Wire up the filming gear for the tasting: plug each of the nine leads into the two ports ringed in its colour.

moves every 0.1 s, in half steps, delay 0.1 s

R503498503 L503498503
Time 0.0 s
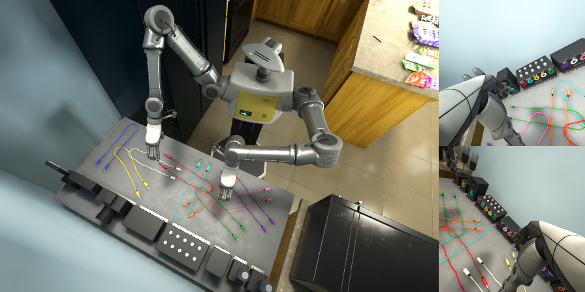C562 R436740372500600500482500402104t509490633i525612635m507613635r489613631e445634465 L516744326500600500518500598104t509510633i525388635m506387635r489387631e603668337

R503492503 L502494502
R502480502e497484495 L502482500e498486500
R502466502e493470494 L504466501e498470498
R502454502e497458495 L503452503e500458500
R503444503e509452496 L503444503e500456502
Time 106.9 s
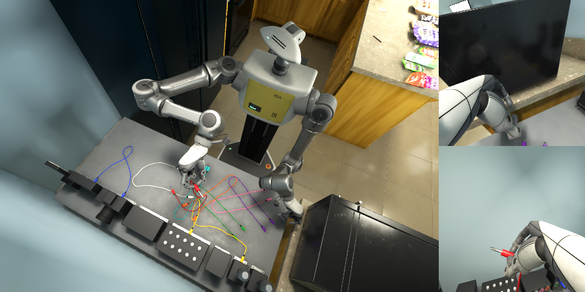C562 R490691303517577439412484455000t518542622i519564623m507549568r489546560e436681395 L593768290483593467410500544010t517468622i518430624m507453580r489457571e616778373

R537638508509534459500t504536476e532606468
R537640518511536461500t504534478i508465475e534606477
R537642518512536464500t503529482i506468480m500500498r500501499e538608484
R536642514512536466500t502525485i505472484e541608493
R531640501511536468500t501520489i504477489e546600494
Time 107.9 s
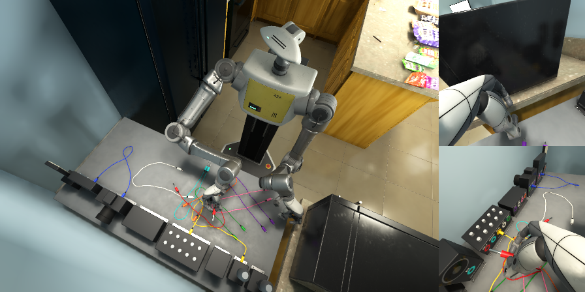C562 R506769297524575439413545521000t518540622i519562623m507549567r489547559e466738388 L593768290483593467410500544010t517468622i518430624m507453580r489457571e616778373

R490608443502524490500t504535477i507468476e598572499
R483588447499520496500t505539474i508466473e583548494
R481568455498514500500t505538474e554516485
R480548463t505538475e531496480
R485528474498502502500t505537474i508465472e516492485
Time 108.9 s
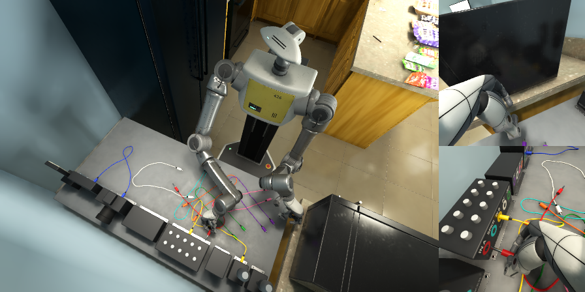C562 R502798280517575437422550538000t518542622i519564623m507549567r489547560e485748385 L593768290483593467410500544010t517468622i518430624m507453580r489457571e616778373

Rt502518491i504479489m500501498
R498496500t502518491i504480490m500500501
Rt502519491m500499502r500500501
Rt502519491r500499501
Rt502520491i504481490
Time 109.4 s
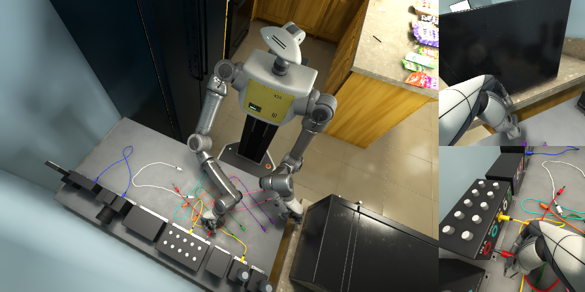C562 R501798280517575436422550538000t518540622i519563623m507549566r489548559e485747385 L593768290483593467410500544010t517468622i518430624m507453580r489457571e616778373

Rt502520491m500500501
Rt502520491
R496494501502494498500t502520491
R494492499505492497500t502520491
R495494497t502520491
R495498495500498500500t502520491
R497500495t502520491
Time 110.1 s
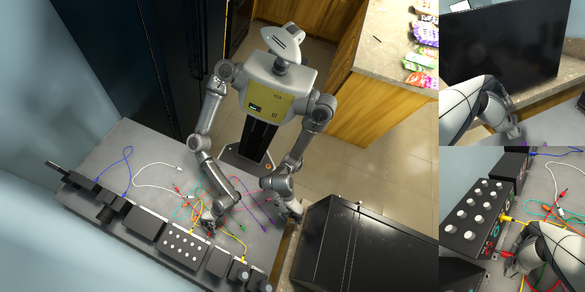C562 R501797279520576439421550536000t518540622i519563623m507549568r489547560e484746384 L593768290483593467410500544010t517468622i518430624m507453580r489457571e616778373

R497498497t502520491
R497496495t502520491
R495498493t502520491
R497498495t502520491
Rt502520491
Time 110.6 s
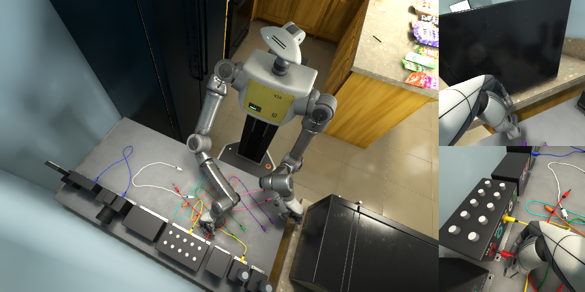C562 R499797277521576439421550536000t518540622i519563623m507549568r489547560e484745382 L593768290483593467410500544010t517468622i518430624m507453580r489457571e616778373

Rt502520491
Rt502520491
Rt502520491
Rt502520491
R501498504t502520491
Rt502520491
Rt502520491
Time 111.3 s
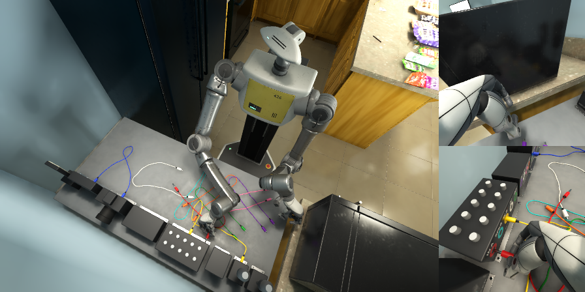C562 R500797277521576439421550536000t518540622i519563623m507549568r489547560e484745383 L593768290483593467410500544010t517468622i518430624m507453580r489457571e616778373

Rt502520491
Rt502520491
Rt502520491
R497498497t502520491
R494498490t502520491
R493498484t502520491
R490498481t502520491
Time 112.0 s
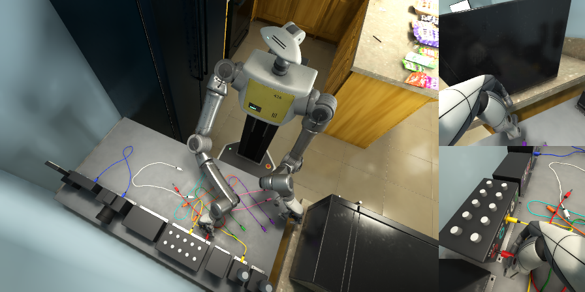C562 R499797276521576439421550536000t518540622i519563623m507549568r489547560e485744382 L593768290483593467410500544010t517468622i518430624m507453580r489457571e616778373

R488498481t503524488i505478487
R488496479t504527486i506474484
R488498479t504531483i507471480
R491498484t505534480i508468477
R492498488t505537477i508466473
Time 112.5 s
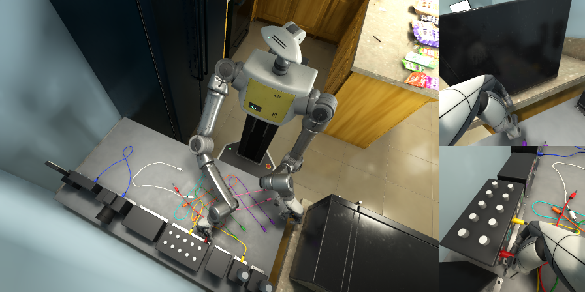C562 R497797272521577439421550536000t518541622i519562623m507549568r489547560e487742378 L593768290483593466410500544010t517468622i518430624m507453580r489457571e616778373

Rt506539475i509465471
Rt506539475
Rt506538475
Rt505537476
R493498496t505537476
R495498503t505537476
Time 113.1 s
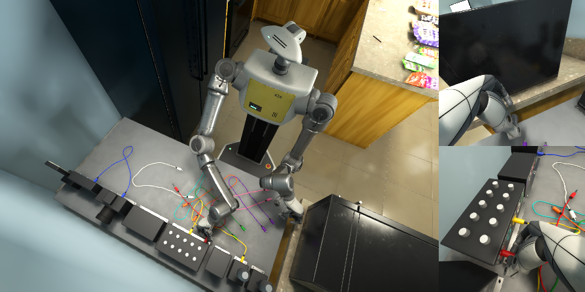C562 R497797271521576439421550536000t518542621i519564622m507549568r489547560e488741378 L593768290483593467410500544010t517468622i518430624m507453580r489457571e616778373

R498498508t505537476e491496502
R500498510t505537475e494498501
Rt505537475
Rt505537476
Rt505537476
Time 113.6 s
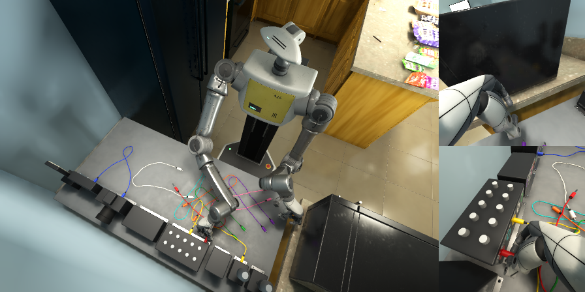C562 R497797272521576439421550535000t518542622i519564622m507549568r489547560e486742379 L593768290483593467410500544010t517468622i518430624m507453580r489457571e616778373

Rt505537475
R499496504t505536475
Rt505536475
Rt505536475
Rt505536475
Rt505536475
R499498504t505536475i509462471
Rt505536475
Rt505536475
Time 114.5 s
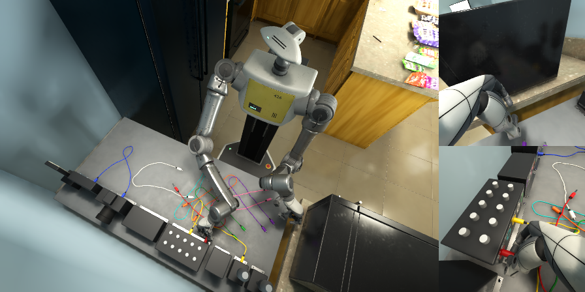C562 R498797272521576439421550535000t518543622i519565622m507549568r489547560e487741379 L593768290483593467410500544010t517468622i518430624m507453580r489457571e617778373

Rt505536475
Rt505536475
Rt505536475
Rt505536475
Rt505536475
Rt504528483i507469480
R499498506t501510495i502488495
R498500508498502500500t500499500i500500501
Ri500501500
Ri500502500
R501500506t500501499i500502499
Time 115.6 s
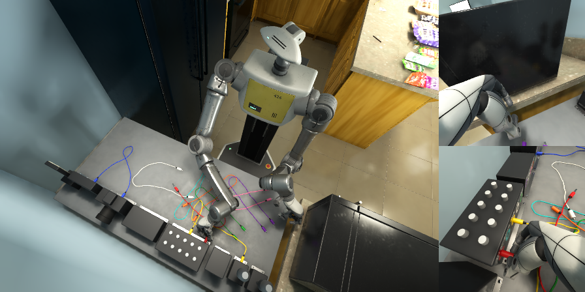C562 R497797272520576438421550536001t518540622i519565623m507549568r489547560e486742379 L593768290483593467410500544010t517468622i518430624m507453580r489457571e616778373

Rt500499499i500503499 L495500503500502500500
Rt499494499i499506500m500499504r500499503 L465506511500510500500
R499492506t499491500i499505501m500498507r500497506 L432512522498522500500
R498464520500498500500t498491500i499502501m500498508r500497508 L408516529498532502500
R492438537t499496501i500499501m500499508r500498507 L395518532497538503500e487504522
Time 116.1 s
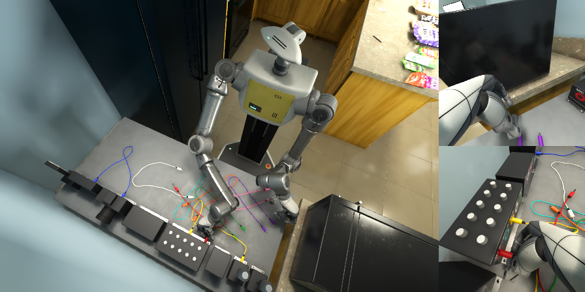C562 R497796273520576438421550536010t517533622i518572623m507547573r489544564e484743381 L583770293480593468416500554010t517468622i518430624m507453580r489457571e613778377

R468438561501498504500t500500501i500498500r500500505e459520538 L388518532497544503500e495502515
R442454577507500508500t500502500i500498500m500500504r500500503e471542557 L391518531497548503500e497502512
R422468583508500510500r500500502e464538562 L391518531497552503500e498502508
R414478583508500512500e445520562 L391518531499554506500e504500493
R412482583508500512500e437508560 L387516530499554506500e529492453
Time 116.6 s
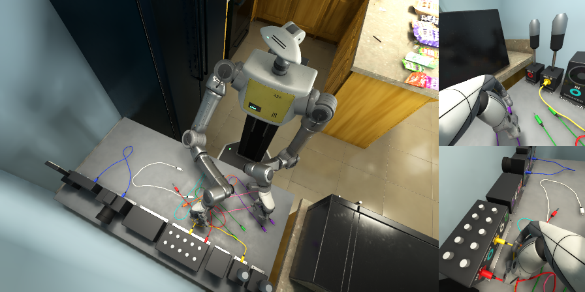C562 R486784290517579441419545537010t517532622i518570623m507546580r489543571e476750392 L556775301468592476443501582010t517468622i518430624m507453580r489457571e613779380

R412482581510502512500e440500558 L387514530499556506500e549478408
R411482578510502512500e440494556 L391514529501558506500e546468394
R411482577510500512500e440490556 L395516528501558506500e518472420
R409480578511500515500e442486557 L392514527501558506500e492476445
R409480578511502515500e446482558 L389512529501558506500e476476454
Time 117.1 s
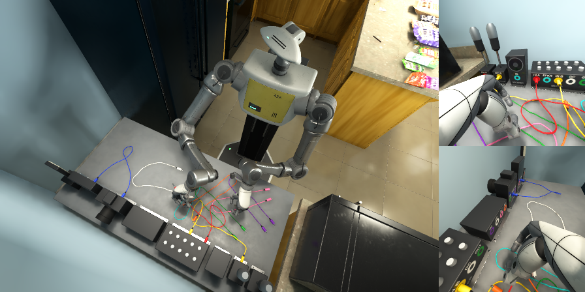C562 R459779314507585448414531540010t517532622i518570623m507546580r489543571e456749414 L521780311457590498497501600010t517468622i518430624m507453580r489457571e619773359

R409480576511502513500e448480560 L389512529503558507500e468474452
R412480575510500512500e449476562 L389514529503556507500e463466438
R412482575509500514500e444466565 L390518527503554507500e455458437
R411480577511502515500e444458565 L390520527503552507500e446454441
R413482577511502513500e452458567 L390524527503548505500e437440435
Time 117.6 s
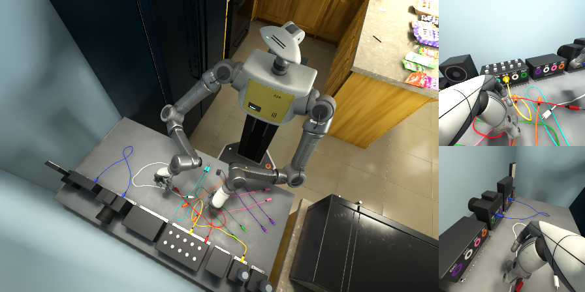C562 R436775333496590456411517543010t517532622i518570623m507546580r489543571e444744429 L493785319459589520543500590010t517468622i518430624m507453580r489457571e610766347

R413480577510500512500e460462569 L394526526501544504500e426438445
R413480577508500510500e465462572 L405524522501538504500
R418482576508502510500e470462571 L418520521503532505500
R428482568506502510500e476462560 L433514516501524504500
R443484555505500507500e482468551 L450510511502516502500
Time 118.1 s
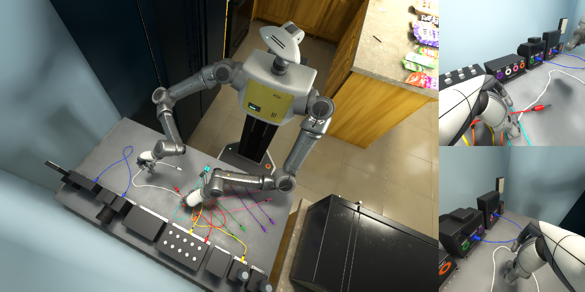C562 R411770355486592464411504545010t517532622i518570623m507546580r489543571e433732449 L466793327468587537575499567010t517468622i518430624m507453580r489457571e590751336

R468490532e490482526 L474504506502508502500
hold
L502496500
R504496499
hold
